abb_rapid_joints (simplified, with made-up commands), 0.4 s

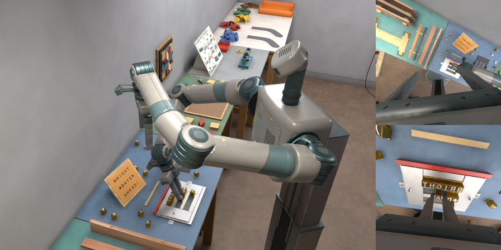R joints 54 52 -91 109 -98 69 -93, 395 -243 51, -32 21 -92, -55 -84 0, 25. L joints 107 1 -80 79 105 -103 81, 569 -103 544, 0 0 -100, 0 -100 0, 128. Torso joints 935. Base. Camera 729 989 1359, -23 -79 -57, -96 26 3
T_ROB_R: MoveAbsJ [54.5,52.2,-91.4,108.8,-97.9,69.4,-92.7], v10, fine, tool0;
T_ROB_R: g_MoveTo 25.3;
T_ROB_L: MoveAbsJ [106.8,1.1,-79.7,78.5,104.6,-103.3,80.7], v10, fine, tool0;
T_ROB_L: g_MoveTo 128.0;
Set_torso [935.2];
Set_base [0.0,0.0,0.0];

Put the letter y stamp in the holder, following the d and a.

T_ROB_R: MoveAbsJ [58.0,50.2,-91.4,109.0,-98.2,74.0,-96.3], v80, fine, tool0;
T_ROB_L: MoveAbsJ [106.7,1.1,-79.7,78.4,104.6,-103.3,80.6], v10, fine, tool0;
Set_base [0.1,-0.1,0.0];
